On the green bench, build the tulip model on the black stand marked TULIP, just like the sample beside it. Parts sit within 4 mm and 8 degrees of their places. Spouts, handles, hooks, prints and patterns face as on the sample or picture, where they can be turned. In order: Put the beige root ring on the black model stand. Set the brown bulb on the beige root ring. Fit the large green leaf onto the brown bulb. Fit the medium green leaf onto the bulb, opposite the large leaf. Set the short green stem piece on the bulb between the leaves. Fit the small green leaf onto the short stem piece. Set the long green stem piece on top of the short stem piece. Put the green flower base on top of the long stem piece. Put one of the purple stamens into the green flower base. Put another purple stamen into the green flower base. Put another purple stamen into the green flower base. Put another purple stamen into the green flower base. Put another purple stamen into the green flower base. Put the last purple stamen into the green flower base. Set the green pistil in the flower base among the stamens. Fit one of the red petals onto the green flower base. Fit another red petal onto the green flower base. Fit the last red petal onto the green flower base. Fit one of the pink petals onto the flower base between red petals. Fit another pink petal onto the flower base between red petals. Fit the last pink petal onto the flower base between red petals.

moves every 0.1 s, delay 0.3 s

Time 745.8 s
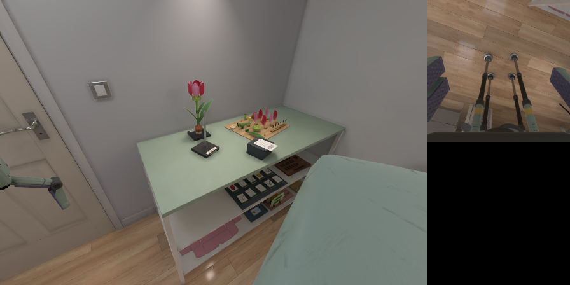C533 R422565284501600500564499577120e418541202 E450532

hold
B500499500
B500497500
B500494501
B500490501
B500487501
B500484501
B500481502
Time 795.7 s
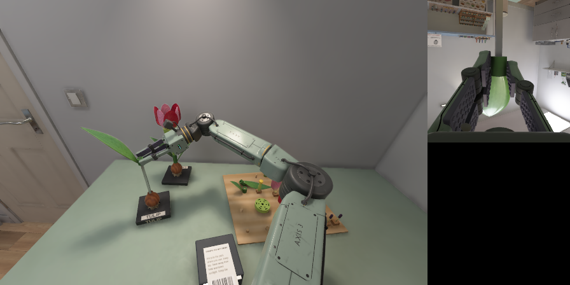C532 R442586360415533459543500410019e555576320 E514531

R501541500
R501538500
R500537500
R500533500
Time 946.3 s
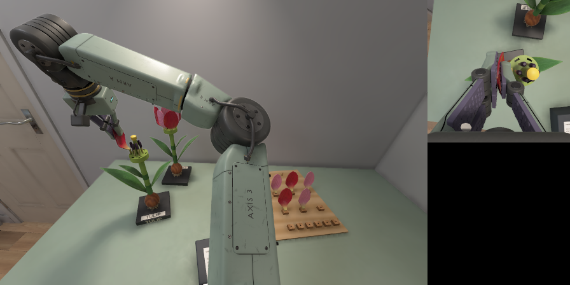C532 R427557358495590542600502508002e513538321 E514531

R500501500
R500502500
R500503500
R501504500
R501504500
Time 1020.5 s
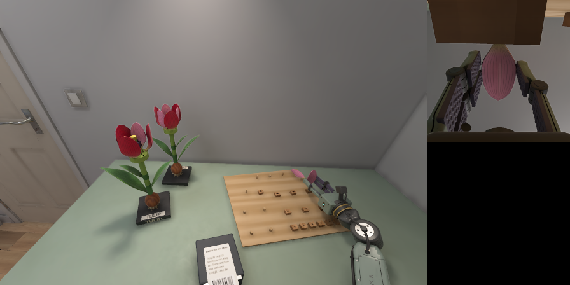C532 R610631379489509599401500489044e573645242 E514531

hold
hold
hold
R500501500
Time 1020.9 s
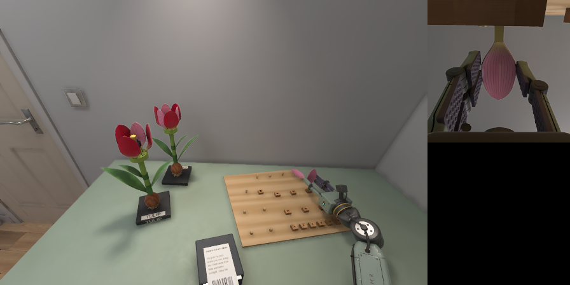C532 R610631379489509599401500489044e573644241 E514531

R500503500
R500503500
R500503500
hold
hold
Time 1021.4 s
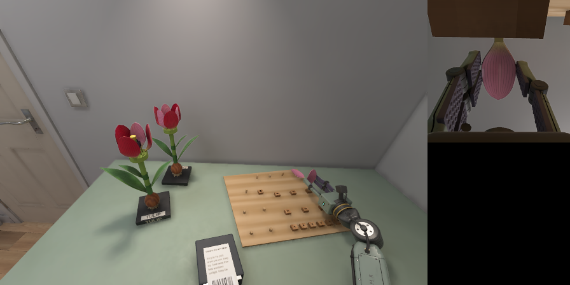C532 R610631379489509599401500489044e573645241 E514531

hold
Re506492493
R499502500e513482488
Re517477486
Re516476488
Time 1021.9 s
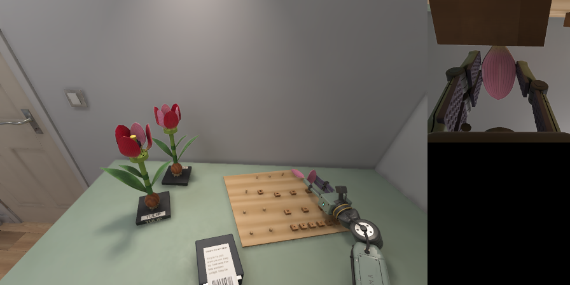C532 R610632379489509599401500489044e573645241 E514531

Re515476490
Re513478492
hold
hold
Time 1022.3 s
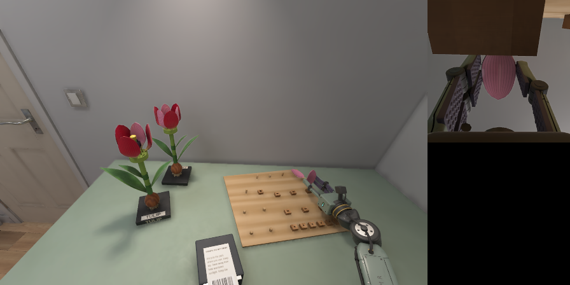C532 R610632379489509599401500489044e581634235 E514531

hold
R500504500
R500507500
R500506500
hold
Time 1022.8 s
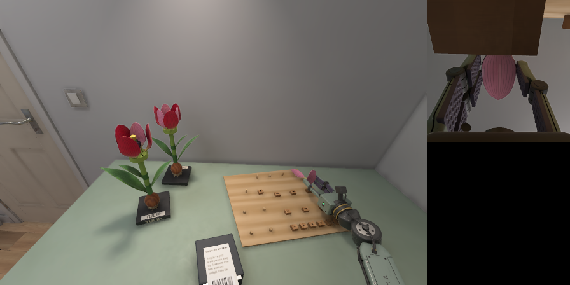C532 R610632379489509599401500489044e582631234 E514531

hold
R500500500500500500516
hold
hold
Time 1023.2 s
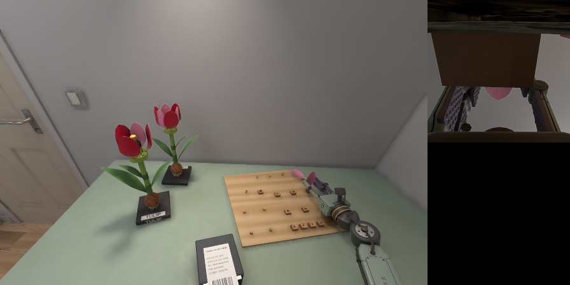C532 R610634379489509599401500489044e582632235 E514531

hold
hold
hold
hold
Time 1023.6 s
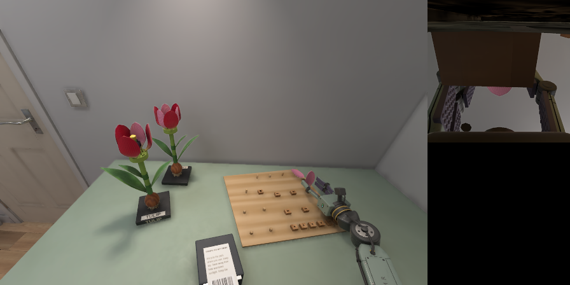C532 R610634379489509599401500489060e582632235 E514531

hold
R501484497
R501466494
R501454493498501498500
R500453495496500494464e521445488
R499454499492500488500
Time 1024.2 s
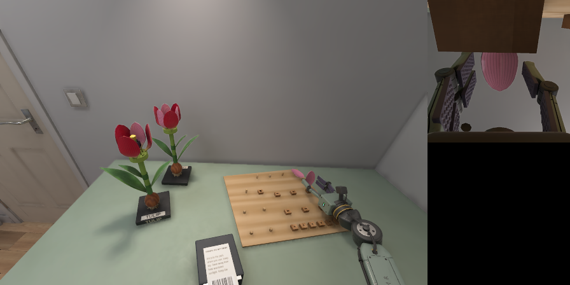C532 R610627378489509599401500489060e584627233 E514531

R498458502487499482500
R497470503483497475500
R496484504480496471500
R496497504478494471500
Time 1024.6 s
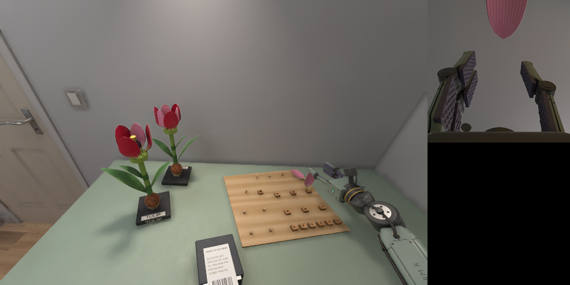C532 R610610377491519598401512489053e591608229 E514531

R496500505476492470500
R497502504476491472500
R496503504476489474500e491468533
R496505504475487474500e496490535
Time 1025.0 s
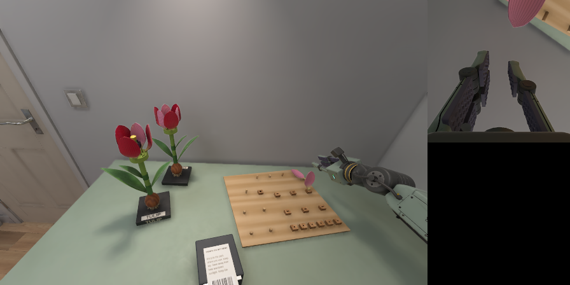C532 R608604379500553585418549469024e592563238 E514531

R495507505475486475500e498500538
R496507505474485478500e495499542
R496507504473484480500e492498545
R495507504473483481500e489498547
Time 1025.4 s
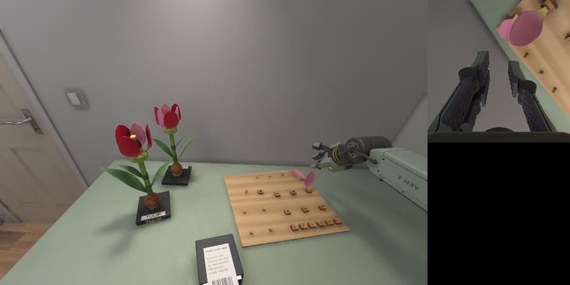C532 R606606381512578561449558437024e590555253 E514531

R495507504472482483500e487502549
R495507504470481485500e482502553
R495508504471482487500
R495506504473483489500
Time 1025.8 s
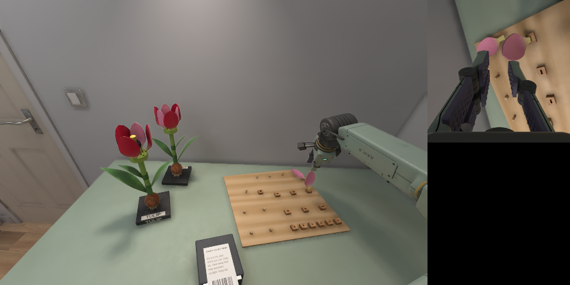C532 R605609382523591535479540411024e587555267 E514531

R496505503476485492500
R498503502485491496500
R499502501494497498500
hold
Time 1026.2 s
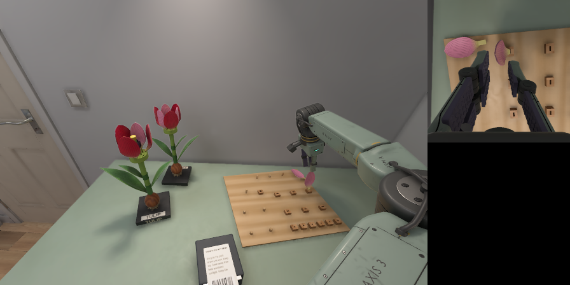C532 R603612384536593501511497401024e576555292 E514531

hold
hold
hold
hold
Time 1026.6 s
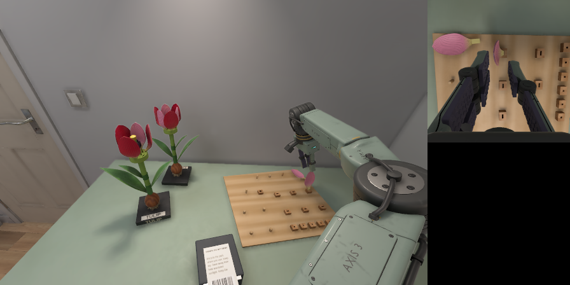C532 R603612384537593497513491401024e574556295 E514531

R501501500
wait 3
R504512500502501501500
R508524500503501501500
R510530499503501500500
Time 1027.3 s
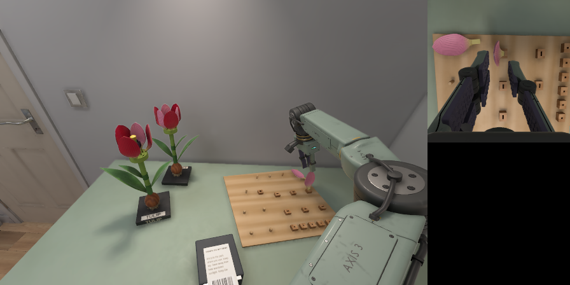C532 R603612384537593497513492401024e574556295 E514531

R509527500503501500500
R508521500
R506515500
R503508500
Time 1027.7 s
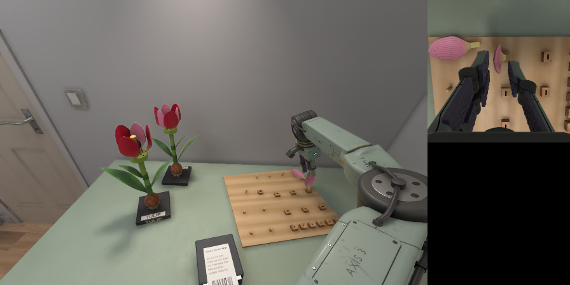C532 R606622384537593500512495401024e577561293 E514531

hold
hold
R501500500500500500476
hold
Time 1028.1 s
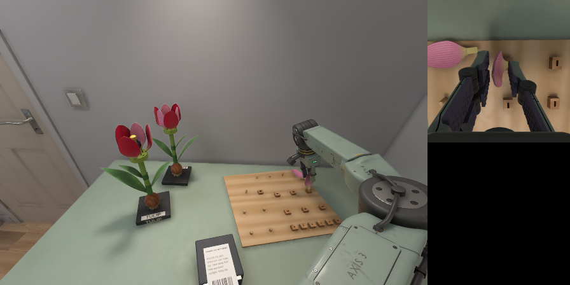C532 R608627384536593501511496401024e578563293 E514531

R500500500
hold
hold
R500500499
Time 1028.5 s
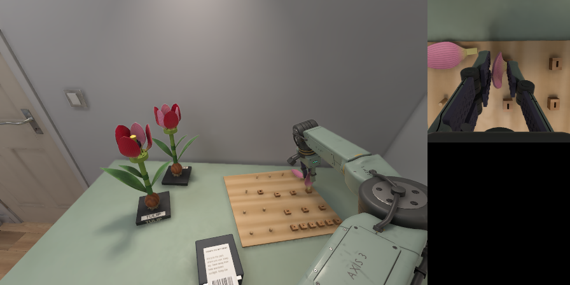C532 R608627384536593501511496401017e578563293 E514531

hold
hold
hold
hold
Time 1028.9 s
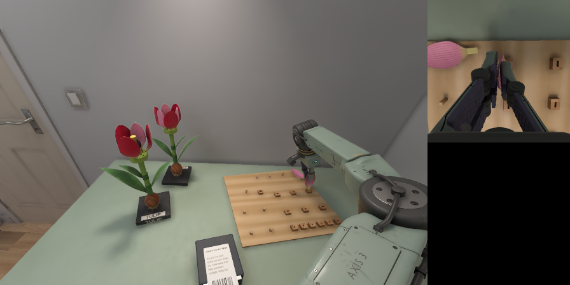C532 R608627384536593501512497401003e578563293 E514531

hold
hold
R499488502
R499478503
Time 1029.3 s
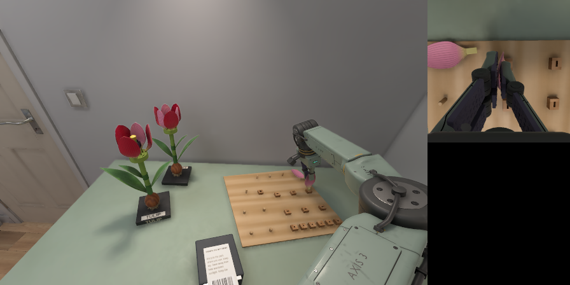C532 R608627384536593501511496401002e578563293 E514531

R499481502
hold
hold
hold
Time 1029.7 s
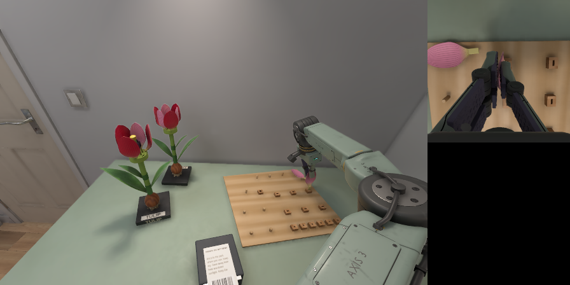C532 R608623384536593501511496401002e577561294 E514531

R500488500
R499478501
R499483501
R497493499
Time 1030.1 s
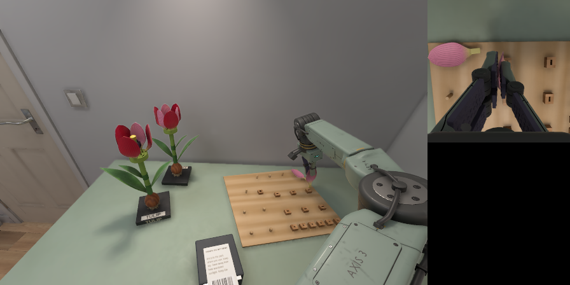C532 R608621384536593501511496401002e577560294 E514531

R484495490498496501500
R467490479497491502500
R455486469496488503500e514490469
R449484465496487503500e513492469
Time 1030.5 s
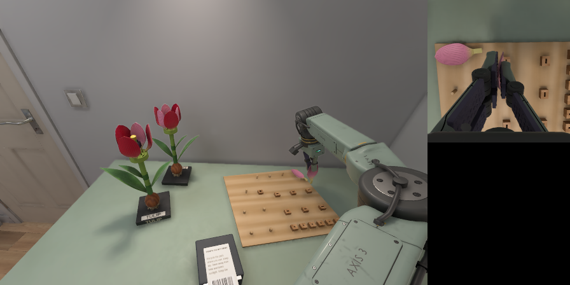C532 R607615384536593501511496401002e576557294 E514531

R446484465495486504500e512498472
R446483464495485504500e510499477
R446483464495485504500e506495480
R446484464495486504500
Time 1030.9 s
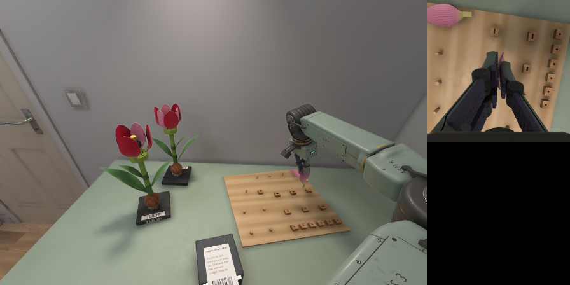C532 R590609373534594503528493404002e581552281 E514531

R444484464495486504500
R446484465496486504500
R446483464496485504500
R446483464496485504500
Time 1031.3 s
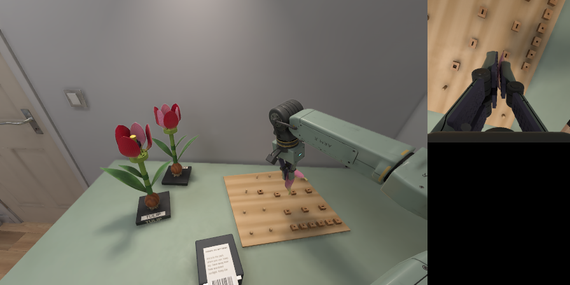C532 R566602358529596504548489413002e583550272 E514531

R445483465496485503500
R444483466497485503500
R441483469497484504500
R440483473497484504500
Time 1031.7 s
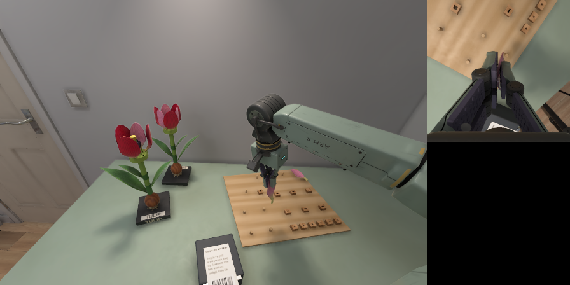C532 R541594341523597506568488428002e582544267 E514531

R438482479497484504500e484491529
R437482485498484504500e481498542
R436482492498484504500e473495546
R436483498499484504500e467497550
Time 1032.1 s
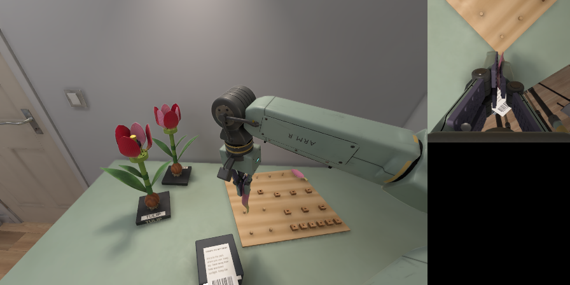C532 R519587330518598507582489444002e579541271 E514531

R433482502499484504500e460499553
R435482505500484504500e456495546
R434482507500484504500e450499546
R435483508501484504500e448502542
